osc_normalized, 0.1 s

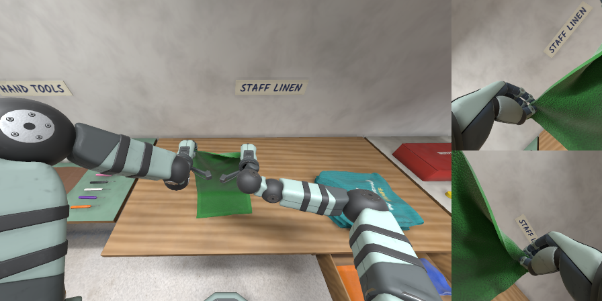R 592 -82 1103, 63 -15 -76, 77 -3 64, 0, tips 13 39 102, 15 51 106, 2 48 105, -11 43 102. L 593 130 1120, 64 3 -76, -76 -3 -64, 0, tips 16 -37 103, 22 -47 105, 4 -46 105, -11 -41 102. Base. Head 0 42. Camera 139 0 1535, 74 0 -67, 0 -100 0

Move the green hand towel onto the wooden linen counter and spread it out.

[0.050, 0.001, -0.064, 0.014, 0.021, -0.018, 1.00, 0.000, 0.000, 0.000, 0.000, 0.000, 0.000, 0.000, 0.000, 0.000, 0.000, 0.000, 0.000, 0.055, 0.000, -0.055, 0.007, 0.013, 0.000, 1.00, 0.000, 0.000, 0.000, 0.000, 0.000, 0.000, 0.000, 0.000, 0.000, 0.000, 0.000, 0.000, 0.000, 0.000, 0.000, 0.000, 0.000]
